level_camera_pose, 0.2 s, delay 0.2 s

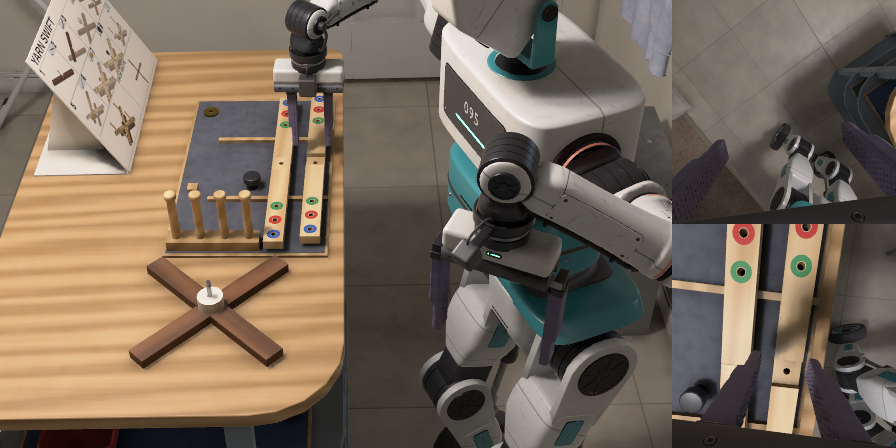R -82 1218 1696, -1 100 -1, 100 1 -6, 51. L 166 965 920, 0 100 0, -89 0 46, 128. Base. Camera 1287, -2 65 76, 100 3 0
R480804674499600499600501494051 L541741480500600500411500546128 B500500500

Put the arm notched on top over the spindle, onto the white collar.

R481806678500600500600500497051
